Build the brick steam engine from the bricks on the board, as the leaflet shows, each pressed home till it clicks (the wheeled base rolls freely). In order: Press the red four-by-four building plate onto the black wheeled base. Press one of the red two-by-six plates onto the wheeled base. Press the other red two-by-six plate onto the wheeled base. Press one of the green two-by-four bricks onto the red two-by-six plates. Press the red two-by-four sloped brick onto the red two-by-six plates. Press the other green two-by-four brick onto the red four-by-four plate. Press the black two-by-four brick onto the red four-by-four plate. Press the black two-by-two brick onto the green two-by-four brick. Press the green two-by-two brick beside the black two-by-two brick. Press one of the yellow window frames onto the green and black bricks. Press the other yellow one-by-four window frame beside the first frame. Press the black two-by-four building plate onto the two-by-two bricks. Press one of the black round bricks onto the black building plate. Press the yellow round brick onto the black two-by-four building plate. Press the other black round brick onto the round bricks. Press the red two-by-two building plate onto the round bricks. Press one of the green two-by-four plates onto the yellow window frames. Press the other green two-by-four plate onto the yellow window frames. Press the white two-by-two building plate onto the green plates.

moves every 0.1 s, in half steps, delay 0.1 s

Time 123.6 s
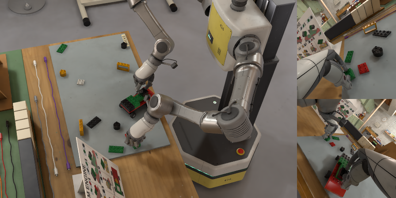C549 R509858571496600501422497437006t517535622i519565624m507548568r488547560e492772659 L502874508500600500580500560006t517465623i518434624m507452572r489455563e589789475

R501494502t499508498
Rt499508498
R501494502t499508497
Rt499508497
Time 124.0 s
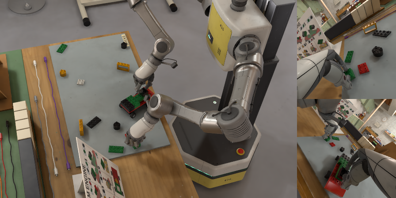C549 R509858571496600501422497437006t517535623i519565624m507548568r488547560e492771659 L502874508500600500580500560006t517465623i518434624m507452572r489455563e589789475

Rt499508497
Rt499508497
Rt499508497
R502498503500502500500t499508497
R503500505500504500500t499508497
R503500505500504500500t500508497
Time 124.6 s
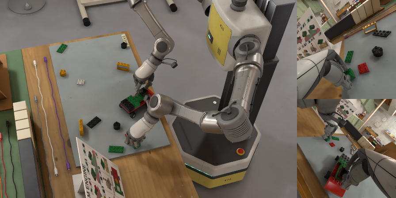C549 R509858571496600501422497437006t517535622i519565624m507548568r488547560e492771659 L502874508500600500580500560006t517465623i518434624m507452572r489455563e589789475

R502502503t500508497
Rt500508497
Rt500508498
R501500502t500508498
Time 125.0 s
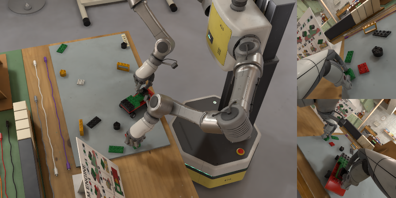C549 R509858572496600501421497439006t517535622i519565624m507548568r488547560e492772659 L502874508500600500580500560006t517465623i518434624m507452572r489455563e589789475

Rt500508497
Rt500508497
R501500502t500508497
R501502502t500508497 Li501503499r500500501
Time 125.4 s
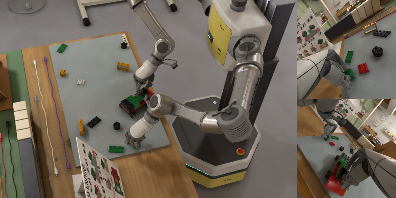C549 R509858571496600501421497439006t517535622i519565624m507548568r488547560e492772659 L502874508500600500580500560006t517465623i518434624m507452572r489455563e589789475

Rt500508497
Rt500508498
Rt500508498i501492497
Rt500508498
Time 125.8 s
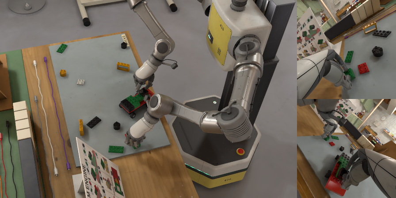C549 R509859571496600501421497439006t517535622i519565624m507548568r488547560e492772658 L502874508500600500580500560006t517465623i519434624m507452572r489455564e589789475

R502504503t500508497
R502512503t500508497
R502518503t500508497
R499524503t500508498e501516490
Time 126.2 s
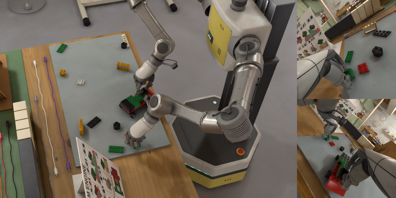C549 R509859571496600501421497439006t517534622i519565624m507548568r488547560e492773658 L502874508500600500580500560006t517465623i519434624m507452572r489455564e589789475

R499524503t500509498i501493497
R502524503
R502516503
R502504503 L498500501
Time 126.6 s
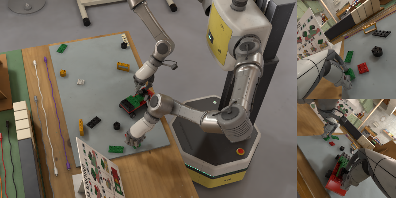C549 R509860571495600500421496439007t517534621i519565622m507548568r488547560e492773658 L502874508500600500580500560006t517465623i519434624m507452572r489455564e589789475

R502496503503502501500 Lt501495498
Lt501494498i500504499m500500499r500500499
Li500505499m500500498r500500498
Lt502492497i501506498m500500497r500499497
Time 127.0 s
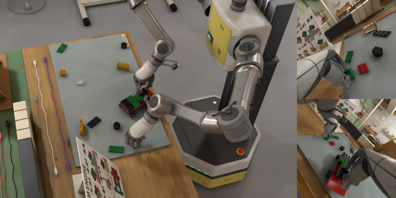C549 R509860571496600501421497439006t517535622i519565623m507548568r488547560e492772658 L501874508500600500580500560006t517465623i519434624m507452572r489455564e589789475

hold
Rt501507498i501493497 L501498502t502491497i501507497m500499498r500499498
R499498503t500503499i500497499 L502482503
R499496503t500499500i500501500 L503462508500502500500t502492497i501506497
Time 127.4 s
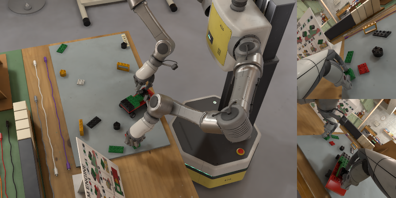C549 R509860572496600502421497439006t517535622i519565623m507548568r488547560e492772658 L501874508500600500580500560006t517465622i519434624m507452569r489454561e589789475

R501492502 L502446532500520500500t502495498i501504498
R501488502t500499500 L501438561500542500500t501496499i500503499m500501501r500501501
R494478506t500498500i500503500m500500502r500499502 L503446582500560500500t501496499m500501502r500501502e502468506
R483466514t499497500i499504500m500499506r501498506 L504462590500570500500t502495498i501505498
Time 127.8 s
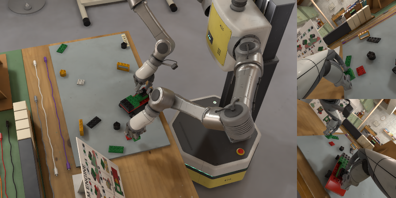C549 R509858571495600502421497439007t517534622i519566623m507548568r488547560e492771658 L502864515500600500588500548006t517465622i518434624m507451569r489454561e591784474

R456460528499498498500m500500506r501497507 L504474590500574500500t501494498i501506498
R430456543498494497500m500500507r500498507e499466584 L501478587500574500500i501507497m500500499r500500499
R410456553500492496500m499500506r500499505 L503480586502574499500t501493498r500499499
R404458557500492496500m499499505 L503480586502574499500t501492497i501508496m500499498r500499498
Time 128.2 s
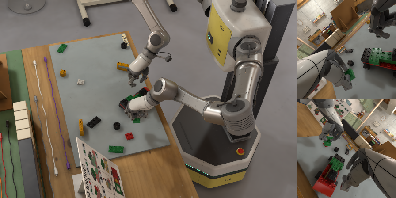C549 R500851576496600501422498438012t516531622i518570623m507548575r489544568e492765670 L502858533500600499600500497005t517464622i518434624m507452570r489454562e590779476

R410464553498494497500m500500502r500500502 L503480589503572501500e461466521
R427470545498496497500m500500501 L504480590503570501500e449454531
R445478533m500500501 L503482586502560499500e440456539
R465484523500498500500 L502486580502548499500
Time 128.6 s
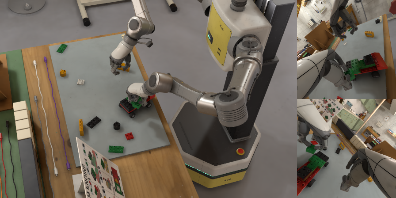C549 R481843587500600500425500434012t516531622i518571624m507547579r489544571e494760688 L502854552500600499585500447006t517464622i518434624m507451568r489453560e582772480

R482490512 L501496561502532499500
L503506538500516500500
R501498502 L503508519t501493498i501507497
Lt501496499i501505498
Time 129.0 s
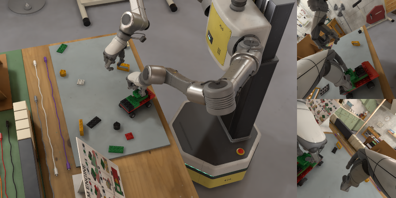C549 R476841590500600500426500433012t516531622i518571624m507547580r489544571e495759691 L502853565500600499568500427006t517464622i518434624m507451568r489453560e573768485

Lt501497499i501504498m500501501r500501501
Lm500501502r500501502
Lm500501503r500501503
Rt500498502i500503504m500500503
